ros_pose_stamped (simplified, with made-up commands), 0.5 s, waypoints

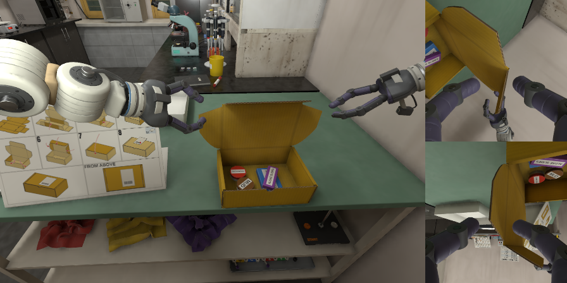R 562 -359 211, 28 73 -62, -93 36 0, 34, tips 0 -26 146, 0 25 146. L 530 4 237, 53 -73 -43, 69 7 72, 34, tips 0 26 146, 0 -25 147. Base. Head -3 38. Camera 121 -6 463, 78 -4 -62, -5 -100 0
right_pose: {position: {x: 0.5623, y: -0.3586, z: 0.2106}, orientation: {x: -0.509, y: 0.742, z: 0.247, w: 0.361}}
right_gripper: {position: 0.0341}
right_thumb: {thumb_x: 0.0000, thumb_y: -0.0258, thumb_z: 0.1460}
right_index: {index_x: 0.0000, index_y: 0.0249, index_z: 0.1463}
left_pose: {position: {x: 0.5304, y: 0.0040, z: 0.2369}, orientation: {x: 0.680, y: 0.503, z: -0.005, w: 0.533}}
left_gripper: {position: 0.0335}
left_thumb: {thumb_x: 0.0000, thumb_y: 0.0255, thumb_z: 0.1460}
left_index: {index_x: 0.0000, index_y: -0.0246, index_z: 0.1466}
base: {forward: 0.0000, left: 0.0000, turn_left: 0.000}
head: {pan: -0.052, tilt: 0.665}

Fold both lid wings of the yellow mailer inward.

right_pose: {position: {x: 0.5624, y: -0.3586, z: 0.2105}, orientation: {x: -0.506, y: 0.744, z: 0.249, w: 0.359}}
right_gripper: {position: 0.0345}
right_thumb: {thumb_x: 0.0000, thumb_y: -0.0264, thumb_z: 0.1462}
right_index: {index_x: 0.0000, index_y: 0.0249, index_z: 0.1464}
left_pose: {position: {x: 0.5473, y: 0.0349, z: 0.2235}, orientation: {x: 0.553, y: 0.700, z: -0.192, w: 0.408}}
left_thumb: {thumb_x: 0.0000, thumb_y: 0.0259, thumb_z: 0.1460}
left_index: {index_x: 0.0000, index_y: -0.0246, index_z: 0.1467}
base: {forward: -0.0005, left: 0.0004, turn_left: 0.000}
head: {pan: -0.049, tilt: 0.664}
